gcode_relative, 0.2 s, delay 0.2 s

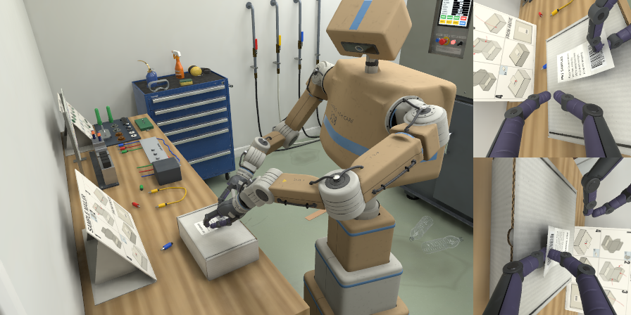R 519 -46 110, 66 44 -61, 61 17 78, 0, tips 0 -11 148, 0 1 144. L 571 53 148, 58 -44 -68, -81 -20 -56, 3, tips 0 10 146, 0 -9 147. Base. Camera 656 1003 865, -17 -87 -45, -97 23 -7

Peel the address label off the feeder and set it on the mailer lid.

T1 G91 G1 X-0.1 Y0.0 Z-0.3
